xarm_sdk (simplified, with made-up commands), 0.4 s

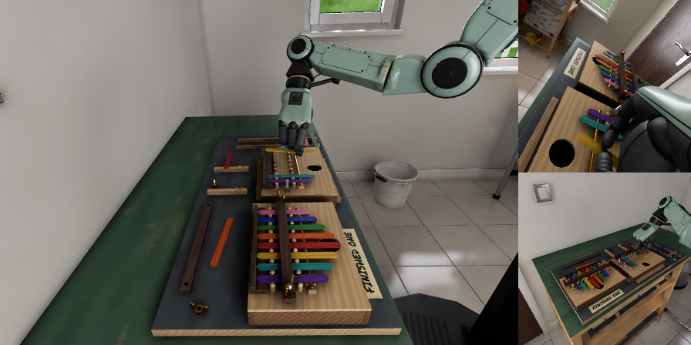R 543 -41 103, 1 -1 -100, -4 100 -1, 1, tips 22 41 129, 25 69 131, 8 53 78, -13 51 69. Camera 431 629 434, 28 -82 -50, -95 -30 -3
arm.set_servo_cartesian([543.0, -40.6, 102.8, -179.6, 0.4, -177.6])
arm.set_gripper_position(7)
arm.move_thumb(22.3, 41.0, 128.8)
arm.move_index(24.8, 68.8, 131.0)
arm.move_middle(8.2, 53.3, 77.9)
arm.move_ring(-13.4, 50.7, 69.1)

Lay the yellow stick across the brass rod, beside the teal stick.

arm.set_servo_cartesian([519.6, -5.1, 85.1, -179.9, 0.0, -163.6])
arm.set_gripper_position(0)
arm.move_thumb(23.0, 45.0, 127.0)
arm.move_index(25.4, 65.1, 129.3)
arm.move_middle(8.1, 52.8, 78.6)
arm.move_ring(-13.4, 50.7, 69.0)
